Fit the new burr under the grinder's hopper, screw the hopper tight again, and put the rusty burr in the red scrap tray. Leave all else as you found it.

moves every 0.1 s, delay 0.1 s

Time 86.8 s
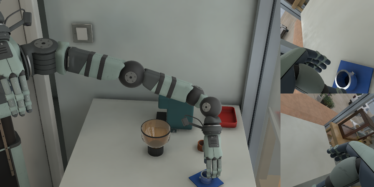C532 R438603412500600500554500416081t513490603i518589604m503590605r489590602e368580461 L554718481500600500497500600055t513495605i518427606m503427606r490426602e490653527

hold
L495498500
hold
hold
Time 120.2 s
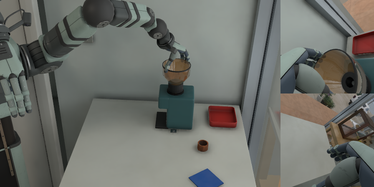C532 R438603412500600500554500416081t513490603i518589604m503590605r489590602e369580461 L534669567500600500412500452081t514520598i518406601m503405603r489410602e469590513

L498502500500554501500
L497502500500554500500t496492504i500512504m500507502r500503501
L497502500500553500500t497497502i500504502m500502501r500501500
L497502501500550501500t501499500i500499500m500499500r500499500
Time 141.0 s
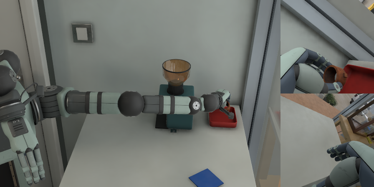C532 R438648412500600500554500416081t513490603i518589604m503590605r489590602e369625461 L585717571525587542454549426033t513483604i517437605m503437605r490443602e489677517

hold
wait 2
L498500500
L498502500
L498503500
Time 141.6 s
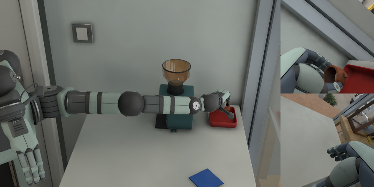C532 R438648412500600500554500416081t513490603i518589604m503590605r489590602e369625461 L585717571525587542454549426033t513483604i517437605m503437605r490443602e489677517

L498504500
L497504500
L497504501
L498504500
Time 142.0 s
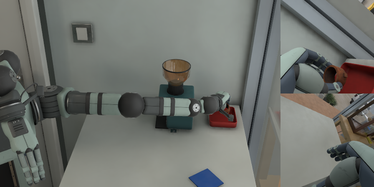C532 R438648412500600500554500416081t513490603i518589604m503590605r489590602e369625461 L585720571525587542454549426033t513483604i517437605m503437605r490443602e490678517

L498504500
L498504500
L498504500
L498504500
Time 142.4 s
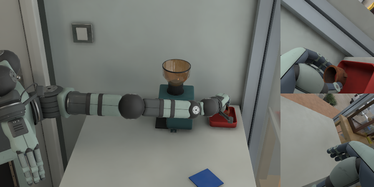C532 R438648412500600500554500416081t513490603i518589604m503590605r489590602e369625461 L585722571525587542454549426033t513483604i517437605m503437605r490443602e490680517

L498504500
L498504501
L498504501
L497504500
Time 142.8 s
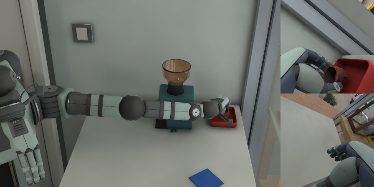C532 R438648412500600500554500416081t513490603i518589604m503590605r489590602e369625461 L585725571525587542454549426033t513483604i517437605m503437605r490443602e490682518

L497504499
L498503499
L498498500
L498498501500500500500
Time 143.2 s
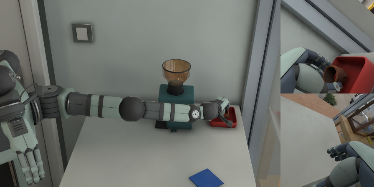C532 R438648412500600500554500416081t513490603i518589604m503590605r489590602e369625461 L585726571526587542454549426033t513482604i517437605m503437605r490443602e490682518

hold
hold
hold
hold
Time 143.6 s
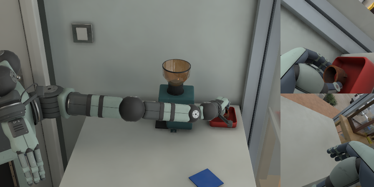C532 R438648412500600500554500416081t513490603i518589604m503590605r489590602e369626461 L585726571526587542454549426033t513482604i517437605m503437605r490443602e490682518

Lt500489498i500508499
L498499500500499500500t500496500i500503500m500502500
Lt500501500i500499500m500499500
Lr500499500
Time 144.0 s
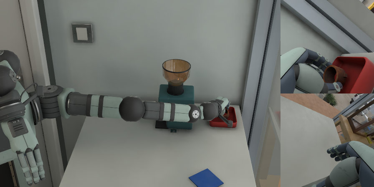C532 R438648412500600500554500416081t513490603i518589604m503590605r489590602e369625461 L585726571525587542455549426034t513483604i517437606m503437606r490443602e490682518

Lt500501500i500499500m500499500r500498500
L498498500i500499500m500499500
L498494500t500503500i500498500m500497500r500497500
L498488500500501500500t500506500i500494500m500494500r500492500
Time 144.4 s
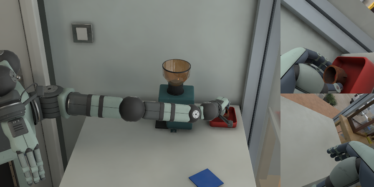C532 R438648412500600500554500416081t513490603i518589604m503590605r489590602e369625461 L585725571525587542455549426038t513485604i517434606m503434606r490441602e490682518

L497480498500502500500t500506500i500495500r500489500
L497474493500503500500t500501500i500500499m500501500r500494500
L497468484498506501500t500503500i500499500m500499500r500494500
L497466474496509503500t500505500i500496500m500496500r500494500
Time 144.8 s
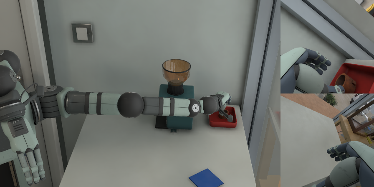C532 R438648412500600500554500416081t513490603i518589604m503590605r489590602e369625461 L585716568527588540450548428045t513489604i517432605m503431606r490433602e488674514

L497467468495511504500t500509500i500491500m500491499r500490500
L497470466495512504500t500511500i500490500m500489500r500489500
L497474469495511504500t500512500i500489500m500489500r500489500
L497479473496510504500t500510500i500492500m500491500r500491500
